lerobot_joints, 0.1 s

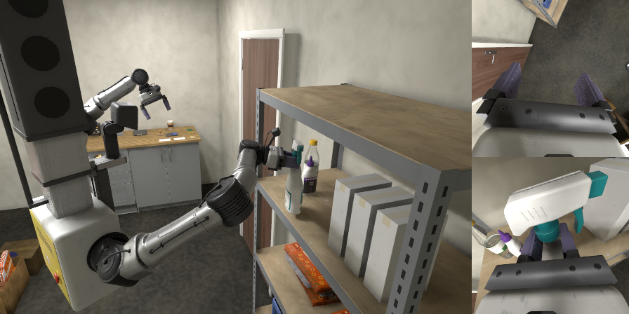R joints 136 40 -124 89 -137 89 90, 644 -403 216, 63 -75 -17, -77 -64 0, 32. L joints 149 36 -119 63 142 -99 105, 509 277 308, 20 -36 -91, -94 20 -29, 94. Torso joints 536. Base. Camera -213 -953 631, 66 66 -37, 70 -71 -1
{"right_j1.pos": 135.8, "right_j2.pos": 39.9, "right_j3.pos": -123.9, "right_j4.pos": 88.8, "right_j5.pos": -136.9, "right_j6.pos": 88.6, "right_j7.pos": 89.6, "right_grip.pos": 34, "left_j1.pos": 149.4, "left_j2.pos": 36.0, "left_j3.pos": -118.7, "left_j4.pos": 63.1, "left_j5.pos": 141.6, "left_j6.pos": -98.9, "left_j7.pos": 105.1, "left_grip.pos": 100, "t1.pos": 535.7, "forward.pos": 0.0, "left.pos": 0.0, "turn_left.pos": 0.0}

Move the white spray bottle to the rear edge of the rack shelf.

{"right_j1.pos": 137.1, "right_j2.pos": 39.0, "right_j3.pos": -124.3, "right_j4.pos": 91.5, "right_j5.pos": -135.8, "right_j6.pos": 91.0, "right_j7.pos": 91.3, "right_grip.pos": 0, "left_j1.pos": 149.4, "left_j2.pos": 35.9, "left_j3.pos": -118.7, "left_j4.pos": 62.9, "left_j5.pos": 141.6, "left_j6.pos": -98.9, "left_j7.pos": 105.0, "left_grip.pos": 100, "t1.pos": 535.5, "forward.pos": -0.2, "left.pos": 0.2, "turn_left.pos": 0.0}
